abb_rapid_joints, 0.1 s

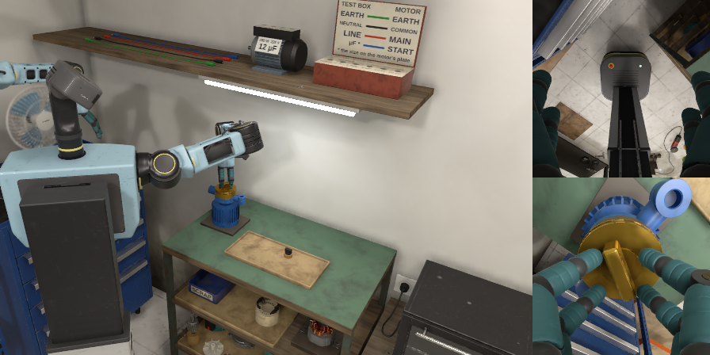R joints -46 108 29 90 103 -72 -167, 448 -475 192, -1 0 -100, -100 6 1, 29, tips 18 -23 131, 19 22 131, -19 22 131, -19 -22 131. L joints 144 8 -131 80 -31 81 -44, 472 43 417, 0 0 -100, 0 -100 0, 112, tips 19 66 131, 19 -66 131, -19 -66 131, -19 66 131. Torso joints 814. Base. Camera -1115 -223 1038, 86 -23 -46, -24 -97 4
T_ROB_R: MoveAbsJ [-46.1,107.5,29.2,90.3,102.6,-72.4,-167.2], vmax, fine, tool0;
T_ROB_R: g_MoveTo 29.1;
T_ROB_R: Set_thumb [18.4,-23.0,130.5];
T_ROB_R: Set_index [18.6,22.3,130.8];
T_ROB_R: Set_middle [-18.6,22.3,130.7];
T_ROB_R: Set_ring [-18.6,-22.4,130.7];
T_ROB_L: MoveAbsJ [143.9,7.6,-131.4,79.6,-31.3,80.6,-44.2], vmax, fine, tool0;
T_ROB_L: g_MoveTo 111.7;
T_ROB_L: Set_thumb [18.6,66.1,131.0];
T_ROB_L: Set_index [18.6,-66.1,131.0];
T_ROB_L: Set_middle [-18.6,-66.1,131.0];
T_ROB_L: Set_ring [-18.6,66.1,131.0];
Set_torso [813.9];
Set_base [0.0,0.0,0.0];

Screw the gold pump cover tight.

T_ROB_R: MoveAbsJ [-46.4,107.4,29.0,90.9,101.7,-71.4,-169.9], vmax, fine, tool0;
T_ROB_R: g_MoveTo 29.2;
T_ROB_R: Set_index [18.6,22.2,130.9];
T_ROB_R: Set_middle [-18.6,23.3,130.6];
T_ROB_R: Set_ring [-18.6,-22.4,130.6];
T_ROB_L: MoveAbsJ [143.9,7.7,-131.4,79.7,-31.3,80.6,-44.2], vmax, fine, tool0;
Set_base [-0.1,-0.1,0.0];
